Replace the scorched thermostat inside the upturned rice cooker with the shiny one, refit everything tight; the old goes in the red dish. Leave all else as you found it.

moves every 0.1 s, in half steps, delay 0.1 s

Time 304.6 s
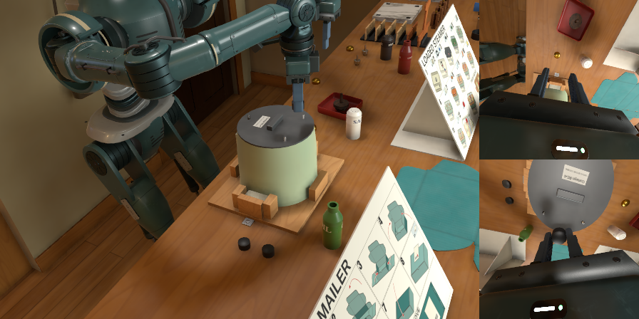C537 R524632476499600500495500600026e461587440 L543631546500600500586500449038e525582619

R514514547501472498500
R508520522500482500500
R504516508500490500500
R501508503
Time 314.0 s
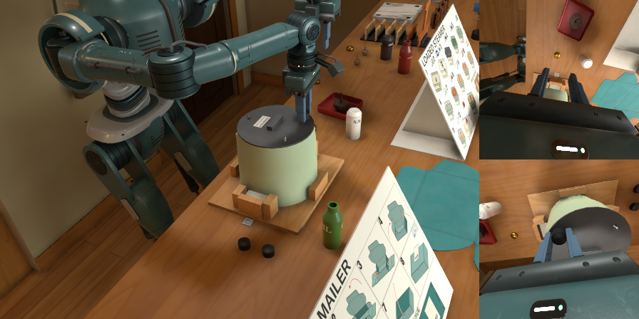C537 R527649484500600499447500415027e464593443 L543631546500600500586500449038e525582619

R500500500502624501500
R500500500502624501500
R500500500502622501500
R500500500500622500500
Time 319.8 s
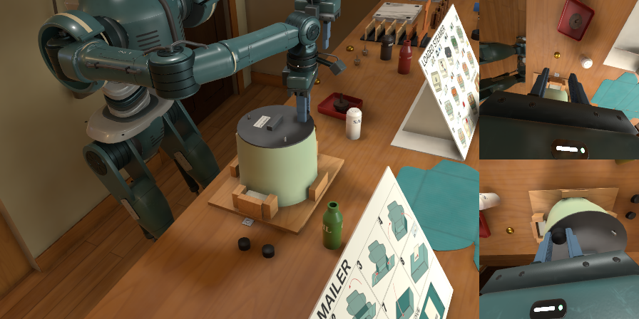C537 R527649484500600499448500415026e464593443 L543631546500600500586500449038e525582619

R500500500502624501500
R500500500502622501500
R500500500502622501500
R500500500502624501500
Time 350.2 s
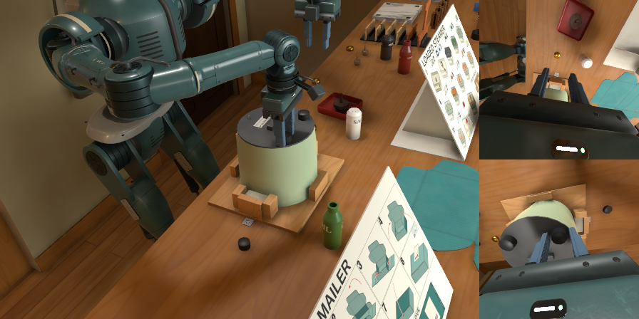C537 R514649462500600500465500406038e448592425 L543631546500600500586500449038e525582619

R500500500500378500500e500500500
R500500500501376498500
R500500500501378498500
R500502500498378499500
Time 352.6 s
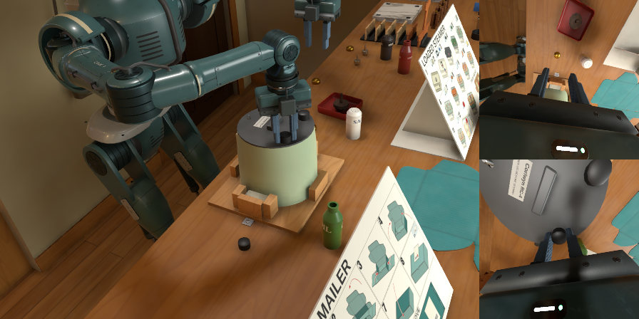C537 R514650462500600500600500498026e448594425 L543631546500600500586500449038e525582619

R500500500500618500500
R500500500500618500500
R500500500502616501500
R500500500502618501500
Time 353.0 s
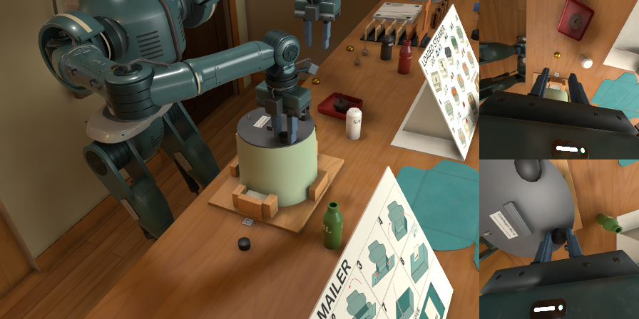C537 R514650462500600500565499424026e448593425 L543631546500600500586500449038e525582619

R500500500502618501500
R500500500502616501500
R500500500502612501500
R500500500502590501500
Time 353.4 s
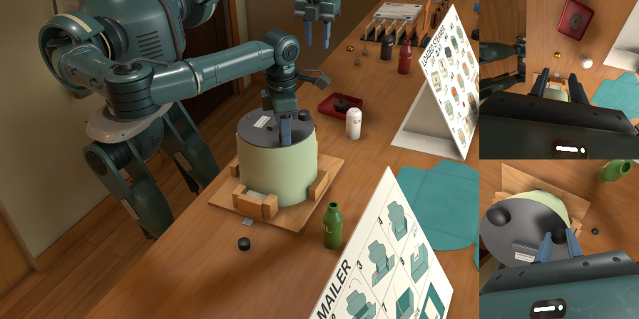C537 R514650462500600499486499401026e448592426 L543631546500600500586500449038e525582619

R500500500502564501500
R500500500502550501500
R500500500502548501500
R500500500503548499500e498492499
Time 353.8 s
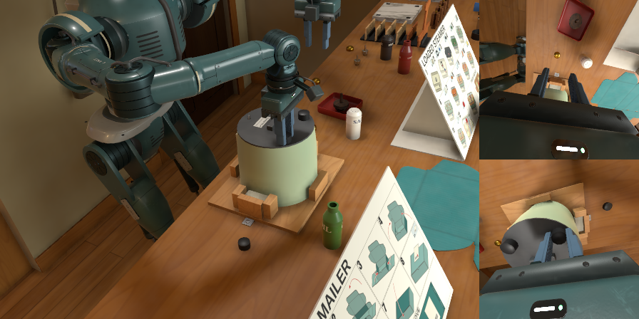C537 R514650462500600499442499418026e448592426 L543631546500600500586500449038e525582619

R500500500503550499500
R500500500502550501500
R500500500500548500500
R500500500500492500500
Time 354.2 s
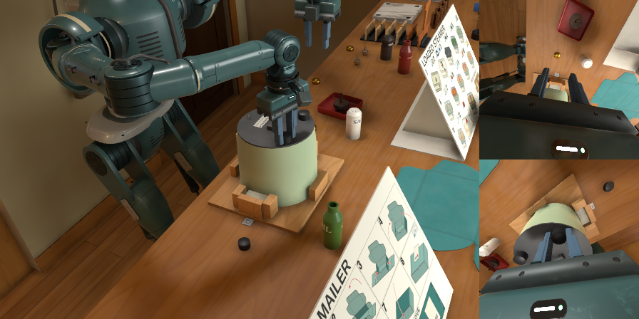C537 R514650462500600500420500440026e448591426 L543631546500600500586500449038e525582619

hold
hold
hold
hold
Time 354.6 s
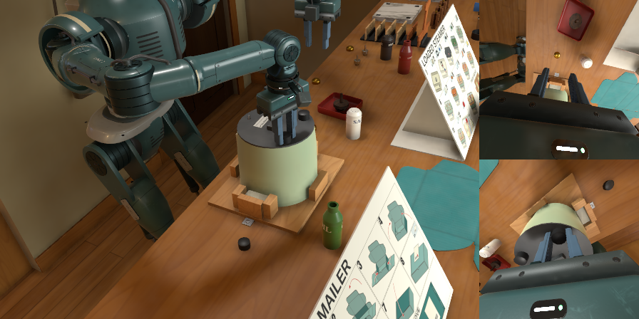C537 R514650462500600500422500438026e448591426 L543631546500600500586500449038e525582619

R500500500500498500512
hold
hold
hold
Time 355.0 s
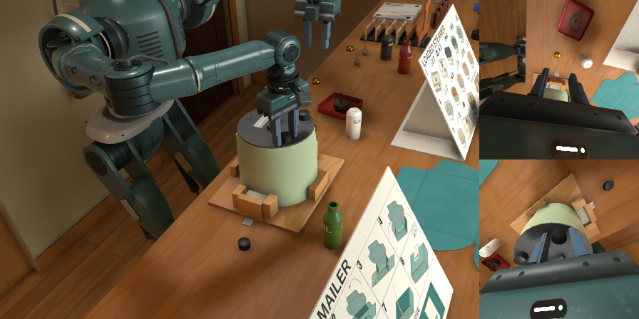C537 R514650462500600500422500437038e448591426 L543631546500600500586500449038e525582619

R500494500500498500500
R499468497500490500500
R494442492500480500500
R476442471500460500500
R456466448500442500500
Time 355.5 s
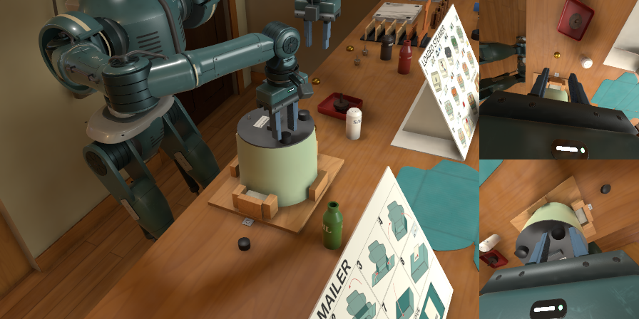C537 R514642461500600500429500429038e446587424 L543631546500600500586500449038e525582619

R441506423500426500500
R434542413500416500500
R435570411500410500500
R440584421500410500500
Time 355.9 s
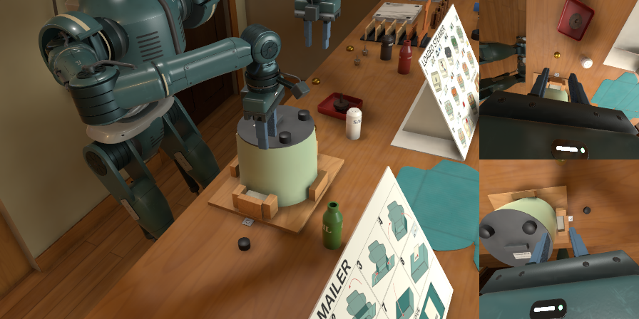C537 R503643447500600500469500405038e434590417 L543631546500600500586500449038e525582619

R447600430498410499500e433540473
R456608441498410499500e447534482
R465616453500408500500
R474616464500412500500
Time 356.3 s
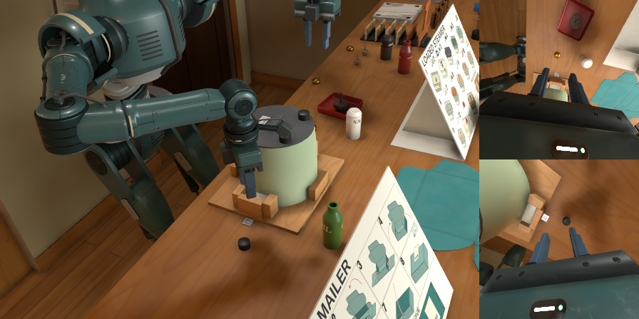C537 R490666431500600500541500409038e418601410 L543632546500600500586500449038e524582619

R483602475498426499500
R490582486498442499500
R497554495500460500500
R500532500500476500500
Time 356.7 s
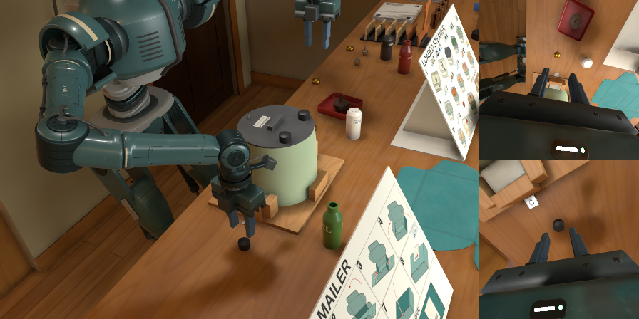C537 R487686426500600500580500440038e417608411 L543631546500600500586500449038e525582619

R502514501
R500504500
hold
R500500500500500500500
hold
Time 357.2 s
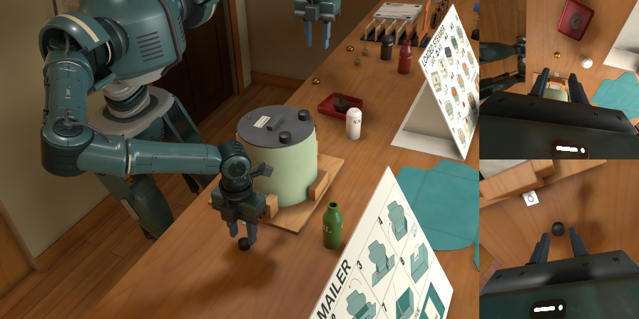C537 R487689426500600500584500446038e418609411 L543631546500600500586500449038e525582619

hold
R499516502
R501530504
R499532504
R499524502
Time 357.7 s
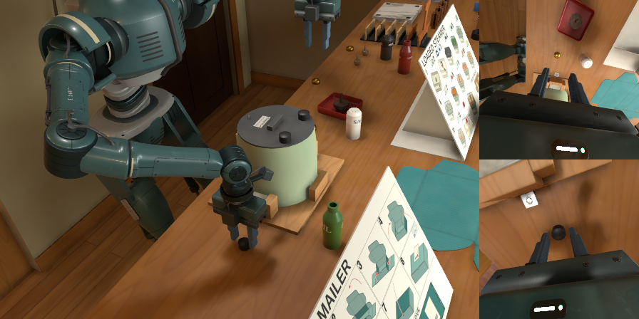C537 R487694427500600500584500446038e419611412 L543631546500600500586500449038e525582619

R500512500
hold
hold
R500500500500500500462
hold
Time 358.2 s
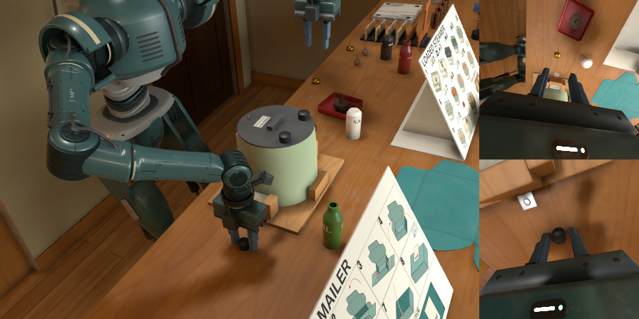C537 R487696427500600500584500446038e419612412 L543631546500600500586500449038e525582619

hold
hold
R500494500500496500500
R499466502500482500500
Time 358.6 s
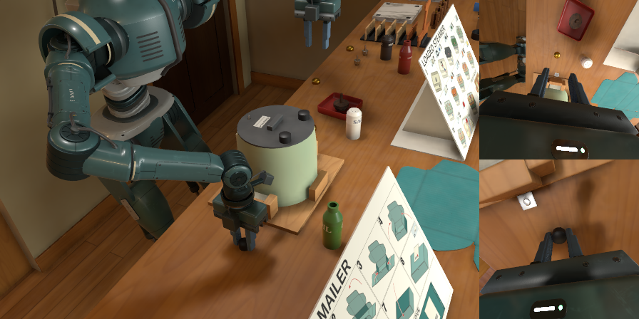C537 R487696427500600500584500446026e419612412 L543631546500600500586500449038e525582619

R501432504500462500500
R502398513500432500500
R503380524500408500500e492442493
R502378539500396500500
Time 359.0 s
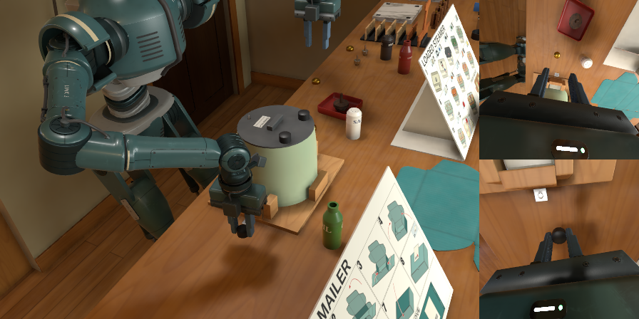C537 R487679429501600500598499480026e416603410 L543631546500600500586500449038e525582619

R504382552500394500500
R506386565499392502500
R508394578499392502500
R510406590500394500500
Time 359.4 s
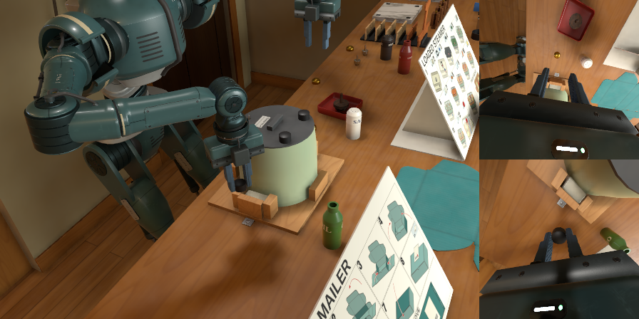C537 R488655440500600500584500554026e420593411 L543631546500600500586500449038e525582619

R511416601500392500500e554458522
R512426609500392500500
R512436616500394500500
R511454618499396502500
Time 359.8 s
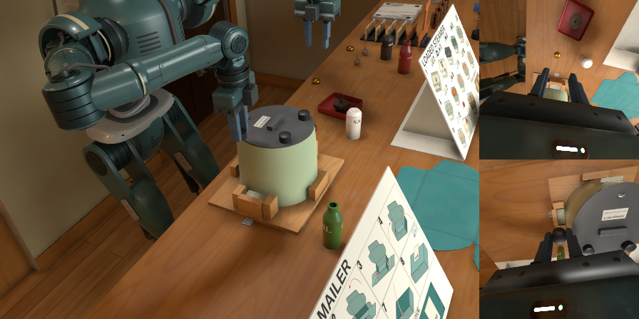C537 R491637462501600500522500598026e433586417 L543631546500600500586500449038e525582619

R513468618500398500500
R512490597500418500500e565492545
R508508572500438500500e547500535
R505518542500460500500e527506520
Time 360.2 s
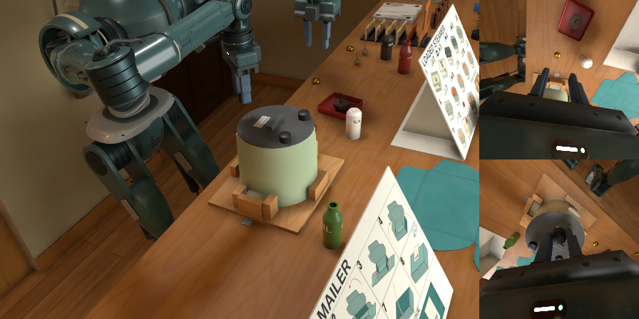C537 R493632485500600499457501590026e447584426 L543631546500600500586500449038e525582619

R502520520502476501500
R501512504502488501500
R500506500
hold
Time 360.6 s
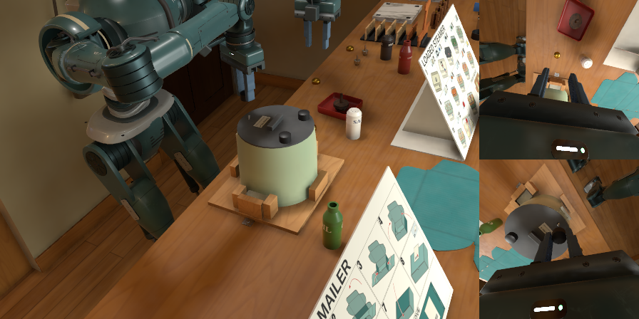C537 R494635489500600500442500582026e449585428 L543631546500600500586500449038e525582619

R500500500
hold
hold
R502528501500490500500
R504556499498480499500
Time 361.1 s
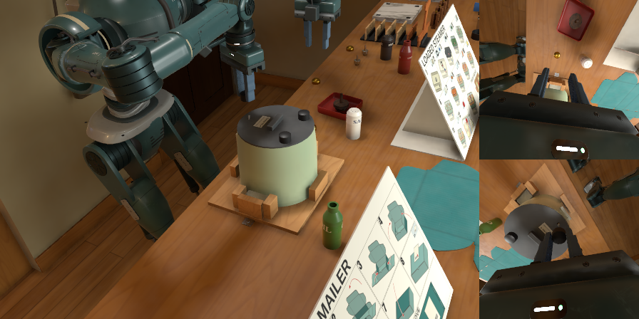C537 R494637489500600500440500580026e449586427 L543631546500600500586500449038e525582619

R504558501500482500500
R502542501
R500530500501498498500
R500520500
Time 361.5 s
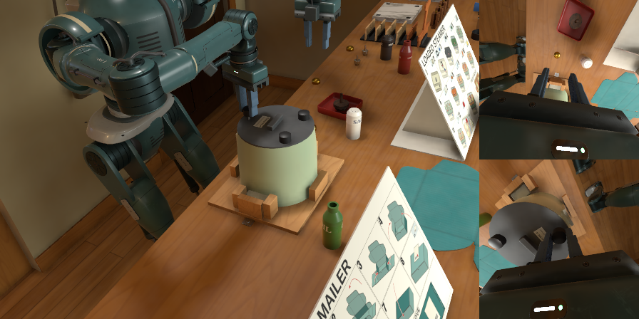C537 R494647489500600500434500575026e450592427 L543631546500600500586500449038e524582619

R500512500
hold
hold
R500502500500548500500
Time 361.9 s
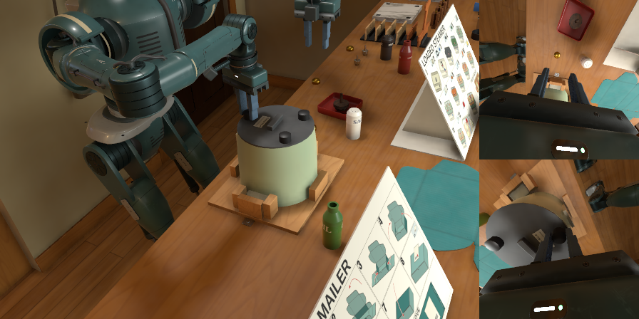C537 R494648489501600500434500575026e450593427 L543631546500600500586500449038e524582619

R498502499500596500500
R498502499500618500500e498488499
R498502499502624501500
R500502500502624501500
